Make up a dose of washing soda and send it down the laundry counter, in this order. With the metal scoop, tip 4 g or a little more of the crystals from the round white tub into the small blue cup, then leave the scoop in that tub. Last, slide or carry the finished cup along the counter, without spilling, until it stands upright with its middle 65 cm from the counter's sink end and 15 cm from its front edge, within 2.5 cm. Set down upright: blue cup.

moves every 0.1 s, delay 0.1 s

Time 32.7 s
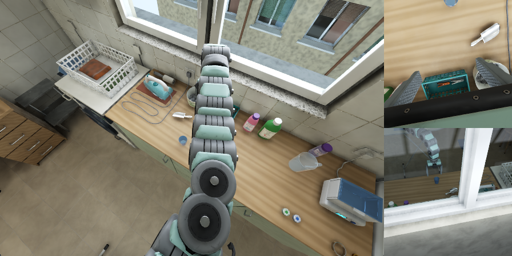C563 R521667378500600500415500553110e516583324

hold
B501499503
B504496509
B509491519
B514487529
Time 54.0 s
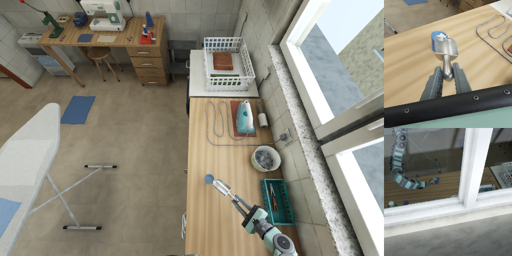C563 R554714257458560568553456572022e536664187

R487496514507496484500e479496488
R488495513508495483500e479493485
R490494509508494483500e478494487
R492492507508494482500e477497490
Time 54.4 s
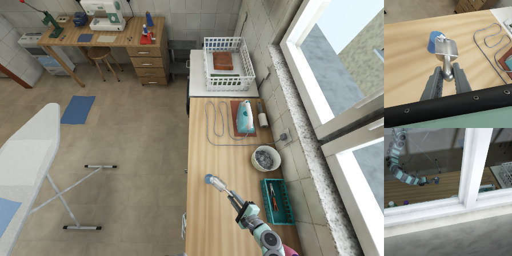C563 R549713262466563570539441571022e527662182

R494492505509494482500
R494491504509492481500
R496492503509492481500
R494493503509491482500
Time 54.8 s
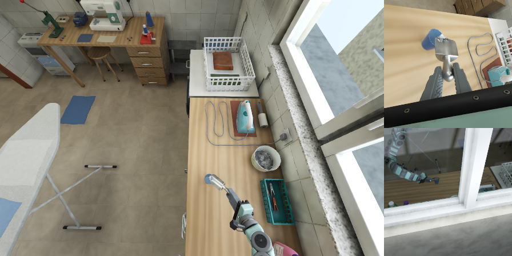C563 R547709265478562575509425565022e518661179

R495492504508491482500
R496492505508490482500
R496493505508490482500
R495493504508489483500
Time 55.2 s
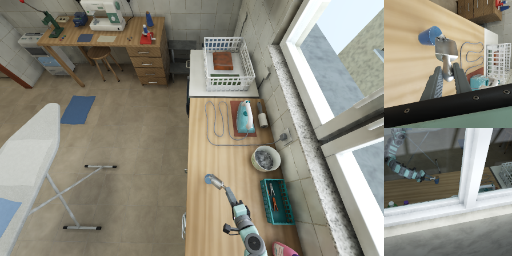C563 R544706266483559579479419556022e511661178

R495494503509488483500
R495496502510487483500
R495497501511486484500
R495498500512485484500
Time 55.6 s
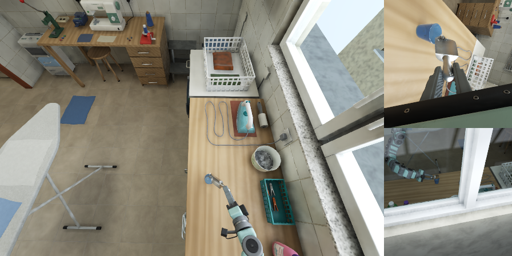C563 R542704267483552584451422539022e507664178

R495499499512484484500
R495498500512484484500
R496498500512484485500
R497498500512484485500e518504502
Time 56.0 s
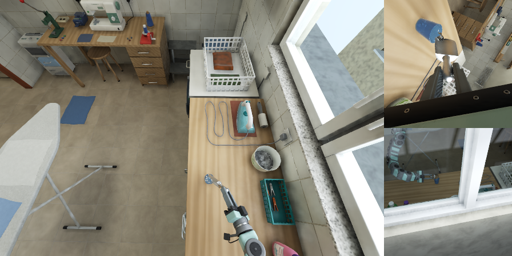C563 R540703267474541587428432511022e508668181

R497498500510485486500e521498498
R497499500508488489500e519496497
R498499500505492493500
Re506497497
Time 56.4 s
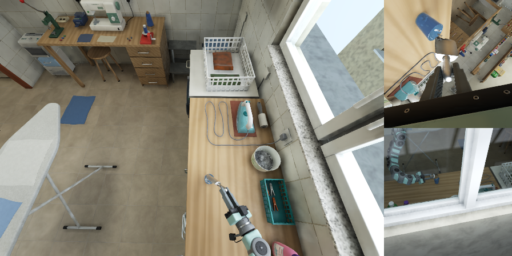C563 R539703267464534587417446486022e515669181

R502500499498504504500
R503500499494510510500
R504500498491515515500
R505500498488518519500
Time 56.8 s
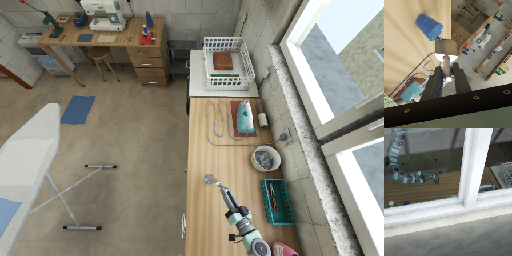C563 R539702267468537587421439496022e515668179

R505500498487519522500
R506500499487519523500
R507500499486518523500
R508500500486518523500
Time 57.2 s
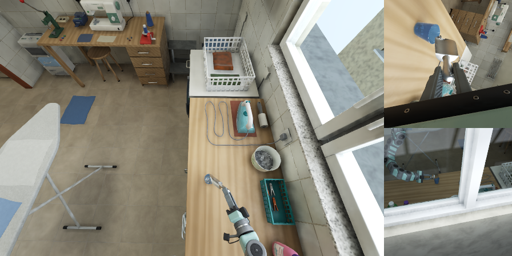C563 R542703266479546586447420529022e511663175

R508500499486518523500
R510500500486518523500
R515497502487518522500e517486502
R521494504488519520500e517490506
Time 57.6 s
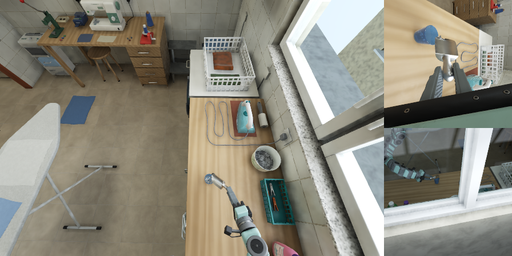C563 R546703266483557580485418556022e515655172

R526491504489521519500e517493508
R529490505491522518500e518494509
R531490506492522518500e522491509
R530491507492522518500e525489510
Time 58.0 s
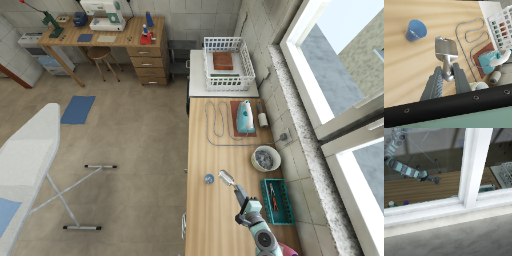C563 R557699268490566575526429566022e522651175

R531491508493522517500e523495513
R533493508495522516500e522499515
R535495510497523514500e519498514
R538497511498524511500
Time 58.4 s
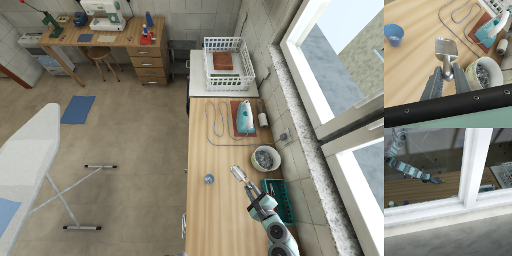C563 R569696271495570571558444560022e532648181

R539498512498524510500
R539499514499523509500
R538500516500522507500
R534502515500521506500
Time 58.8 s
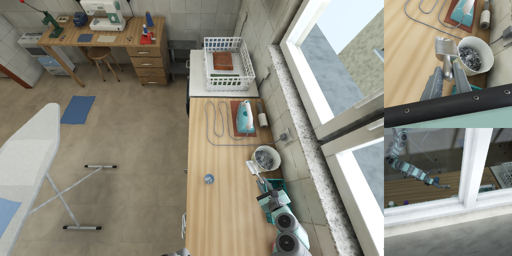C563 R587695277508572568584458534022e540647187

R532504514500519504500
R530505515500517501500
R527506515500516500500
R525505515500514499500
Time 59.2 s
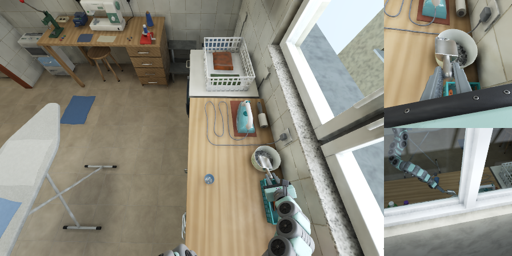C563 R600697283522573564593464510022e545646195

R521504512500511499500
R515503508500508499500e501505513
R508501504e499505507
hold
